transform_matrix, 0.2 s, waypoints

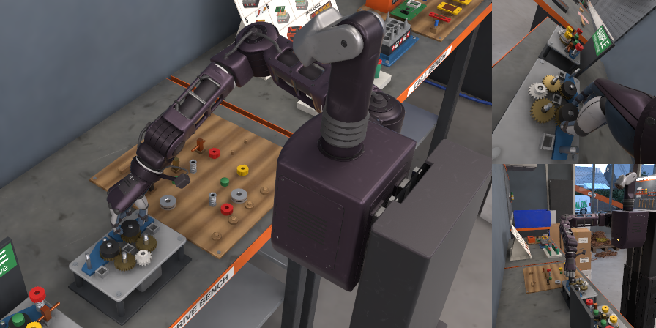R 437 84 986, 0 0 -100, 35 94 0, 20, tips 13 16 105, 12 60 105, 6 37 53, -9 36 47, -18 35 43. Base. Camera -275 717 1990, 42 -61 -67, -81 -59 3
matrix: -0.938 0.348 -0.002 0.437 0.348 0.938 0.000 0.084 0.002 0.000 -1.000 0.986; gripper: 0.020; thumb: 0.013 0.016 0.105; index: 0.012 0.060 0.105; middle: 0.006 0.037 0.053; ring: -0.009 0.036 0.047; little: -0.018 0.035 0.043
base: 0.000 0.000 0.000

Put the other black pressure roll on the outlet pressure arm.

matrix: -0.932 0.363 -0.004 0.437 0.363 0.932 -0.002 0.083 0.003 -0.003 -1.000 0.976; gripper: 0.006; thumb: 0.013 0.029 0.102; index: 0.014 0.047 0.102; little: -0.018 0.034 0.044
